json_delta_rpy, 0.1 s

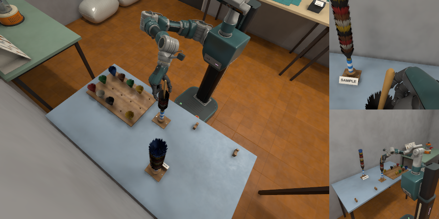R 581 40 285, 0 46 -89, 100 -9 -5, 43, tips 15 7 124, 15 86 125, 6 44 72, -10 41 63, -22 39 58. Base. Camera 904 331 898, -38 -32 -87, -72 69 6

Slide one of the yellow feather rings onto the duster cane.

{"arm": {"grip": 0.45}}
